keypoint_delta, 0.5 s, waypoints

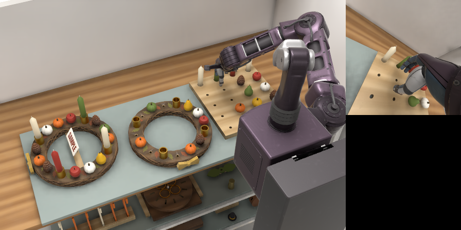R 161 1090 1237, -1 100 0, -6 0 100, 43, tips 12 11 104, 20 67 105, 5 67 105, -8 34 56, -18 32 50. Base. Camera 2074, -1 72 69, 100 1 0

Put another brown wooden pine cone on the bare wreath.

R585530560501500496499500504t500499500i500500500m500500500r500500500l500500500 B500500500
